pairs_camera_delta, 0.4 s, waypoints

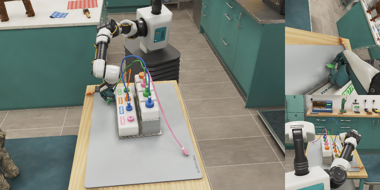R -173 36 1509, 29 78 56, -73 -19 65, 0, tips 17 35 106, 19 58 107, 7 43 65, -10 41 58, -21 40 53. Base. Camera 1741, -3 -82 -57

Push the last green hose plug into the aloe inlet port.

position x=-4 y=-8 z=-4 thumb thumb_x=+3 thumb_y=+24 thumb_z=-16 index index_x=+5 index_y=-24 index_z=-17 middle middle_x=+0 middle_y=+2 middle_z=-2 ring ring_x=-1 ring_y=+2 ring_z=-2 little little_x=+0 little_y=+2 little_z=-3 | base forward=+0 left=+0 turn_left=+0.0
